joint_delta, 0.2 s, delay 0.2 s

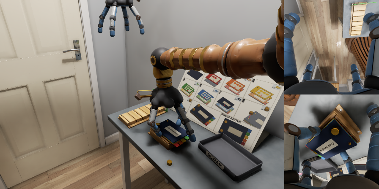R joints -5 64 -97 76 64 -90 86, 558 179 52, 2 -20 -98, 100 -1 2, 85, tips 0 -52 178, 116 0 177, -1 52 178, -121 0 175. L joints 82 88 -82 102 89 -99 150, 589 582 392, -1 0 -100, 64 -77 0, 195, tips 0 110 179, 110 0 179, 0 -110 179, -110 0 179. Torso joints 452. Base. Camera 122 -224 496, 53 72 -45, 80 -60 0

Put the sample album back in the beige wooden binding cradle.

R501499500500502500498487i500500500m500500500r500500500 B500500500
